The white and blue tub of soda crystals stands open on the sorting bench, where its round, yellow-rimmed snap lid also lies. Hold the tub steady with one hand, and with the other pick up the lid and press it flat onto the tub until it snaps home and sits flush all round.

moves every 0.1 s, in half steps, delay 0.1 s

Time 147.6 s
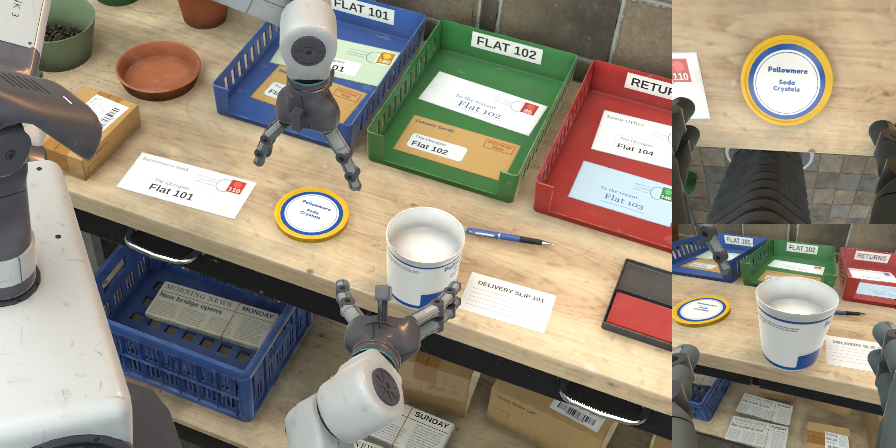C545 R530775491528525593596493473126t500425646i512574647m488574647e506780344 L501777553499600500592501461126t500575645i512426647m488426647e415680561

R502518511514522512500e432554534 L499524497501490498500
R501506506e465526520 L499510497
L499500497
hold
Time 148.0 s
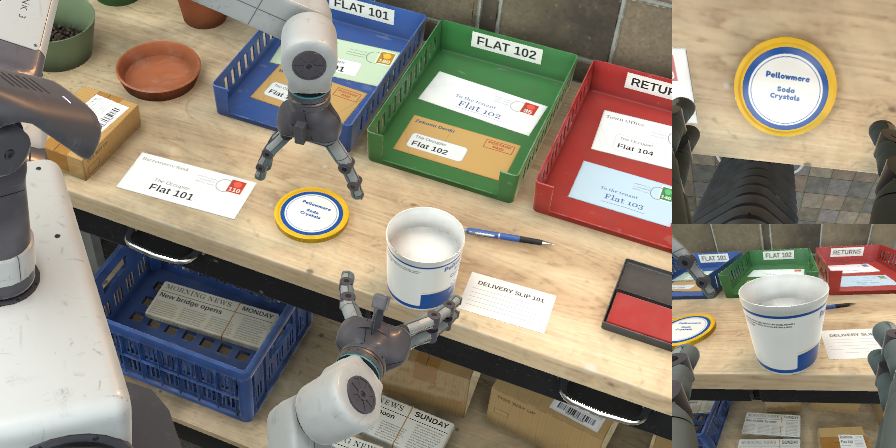C545 R531778493536521591593500464126t500425646i512574647m488574647e496787348 L501781553500600500594500465126t500575645i512426647m488426647e417681561

R499496497500500500500
hold
hold
L498494496
hold
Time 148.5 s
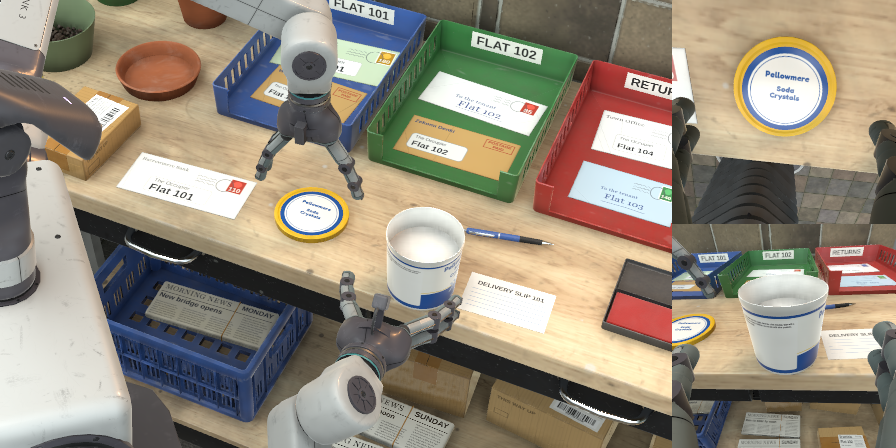C545 R531778493536521591593500464126t500425646i512574647m488574647e497787348 L501781553500600500594500465126t500575645i512426647m488426647e417681561

L498494496
hold
hold
R508506517t500501500i500499500m500499500 L501510503
R517514540t500502500 L503524507
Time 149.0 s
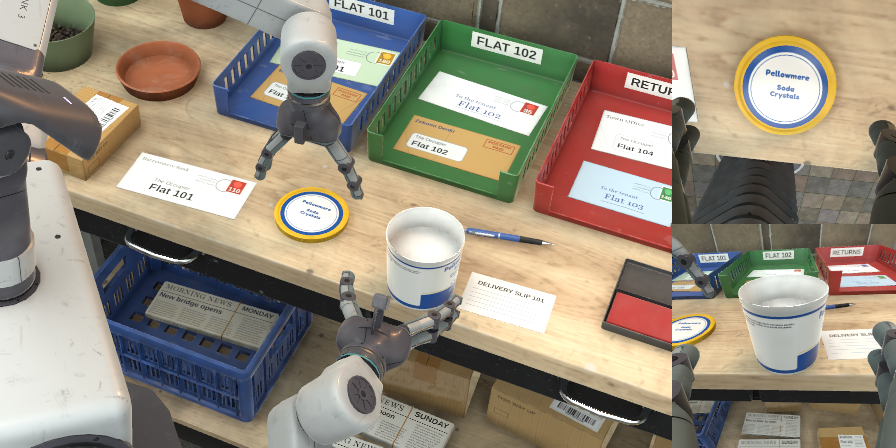C545 R532778494536521591593500464126t500425646i512574647m488574647e497787349 L501781553500600500594500465126t500575645i512426647m488426647e417681561

R522518558t500508503i500494502m500494502 L503536507
R526522565t500502500i500498500m500498500 L501542506
R527524568t500505501i500496501m500496501 L501544503
R526524565t500513503i500490503m500490503e503496572 L498544499
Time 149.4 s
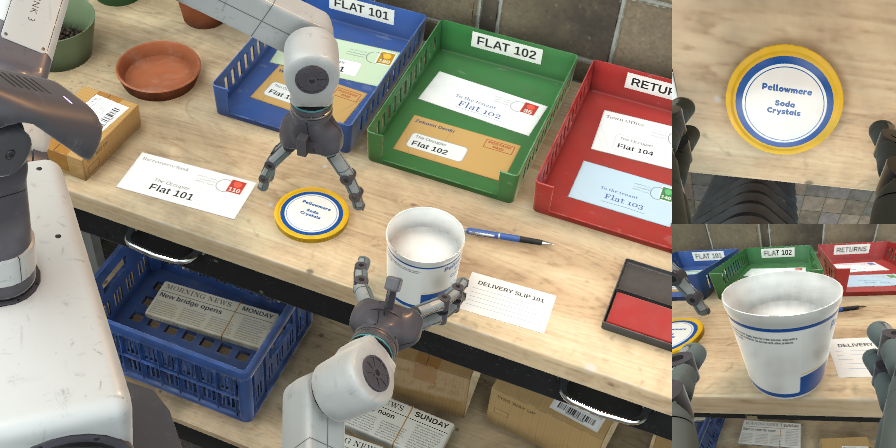C545 R537783508535521591593500464122t500430647i512570648m488570648e497788363 L502790555500600500594500465126t500575645i512426647m488426647e421683562

R520520557t500500499i500500499m500500499e502494562 L499538497
R516516544t500507501i500494501m500494501e500494550 L499528497
R512510529t500492497i500505498m500505498 L499518497
R508504520 L498510496
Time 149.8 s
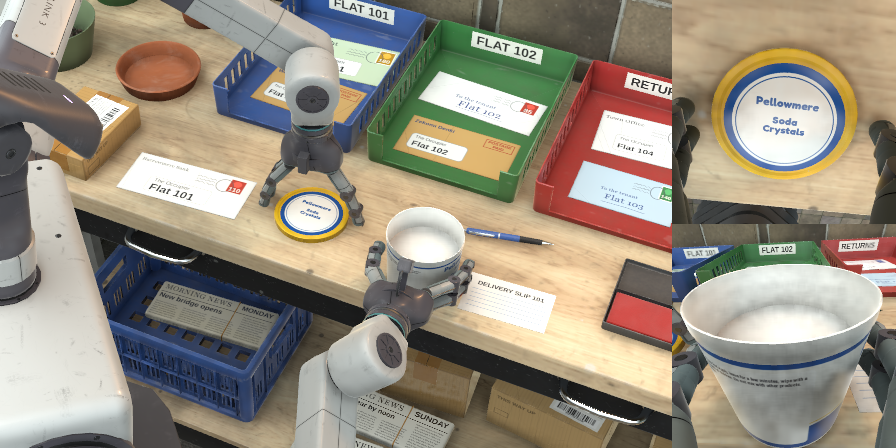C545 R541788518536521591593500464112t500436648i512565648m488565648e497787373 L502797555500600500594500465126t500575645i512426647m488426647e424686562

Ri500505498m500505498 L498504496
R499498502
hold
R499498497
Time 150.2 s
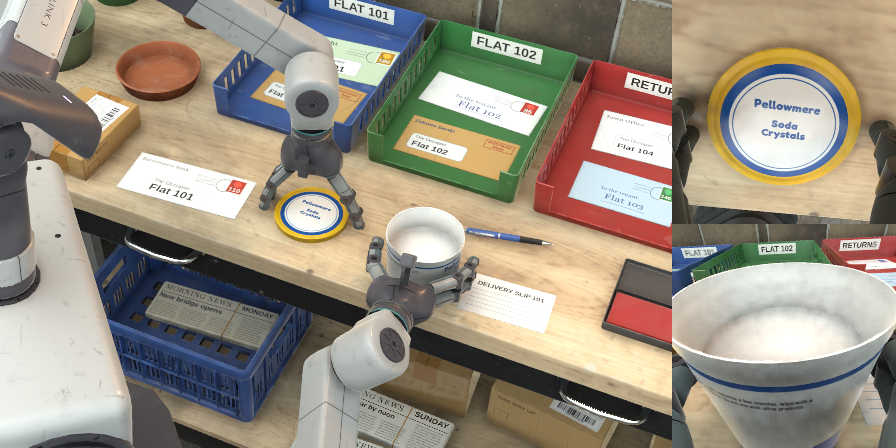C545 R541788519536521591593500464123t500429645i512570647m488570647e496787375 L502798555500600500594500465126t500575645i512426646m488426646e425686562

hold
hold
R499496494
R499494494
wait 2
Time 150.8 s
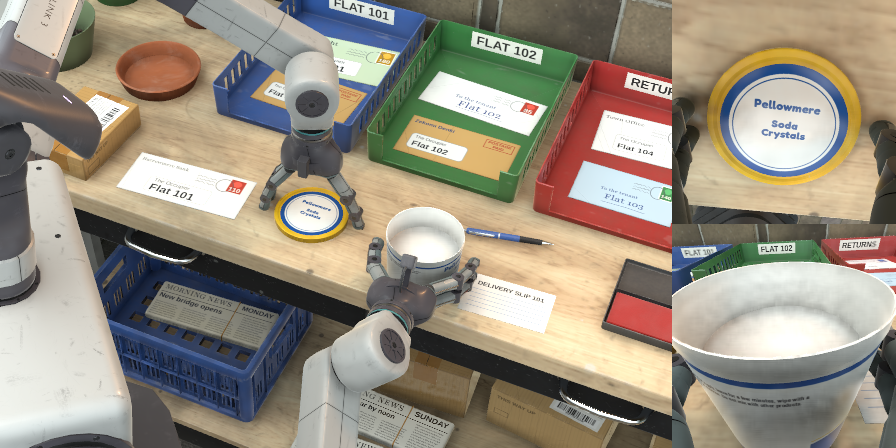C545 R542788519536521591593500464124t500429645i512570646m488570646e497787374 L502798555500600500594500465126t500575645i512426646m488426646e425686562

hold
R498496499t500506500i500495500m500495500 Lt500495500i500505500m500505500
R500496500t500511500i500489500m500489500 L498496499t500489500i500511500m500511500
Rt500512500i500488500m500488500 Lt500488500i500512500m500512500
Rt500509500i500488500m500488500 Lt500489500i500512500m500512500
